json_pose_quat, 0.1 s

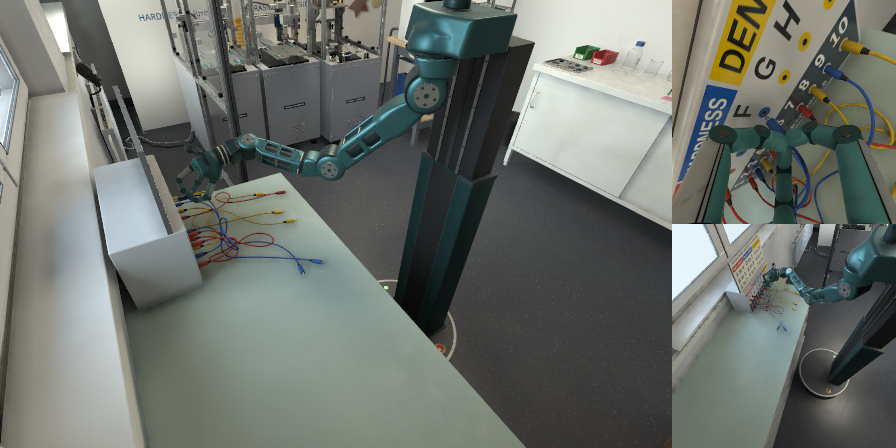R 680 -314 131, 70 2 -72, -72 -2 -70, 1, tips 0 -5 133, 9 5 137, -9 5 137. Base. Camera 753 685 792, -40 -65 -64, -86 50 2
{"arm": {"position": [0.680, -0.314, 0.131], "rotation": [0.269, -0.664, 0.646, -0.263], "gripper": 0.001, "thumb": [0.000, -0.005, 0.133], "index": [0.009, 0.005, 0.137], "middle": [-0.009, 0.005, 0.137]}, "base": [0.000, 0.000, 0.000]}

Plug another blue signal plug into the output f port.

{"arm": {"position": [0.685, -0.315, 0.130], "rotation": [0.265, -0.664, 0.649, -0.261], "gripper": 0.000, "thumb": [0.000, 0.002, 0.128], "index": [-0.008, -0.005, 0.122], "middle": [0.008, -0.005, 0.122]}}
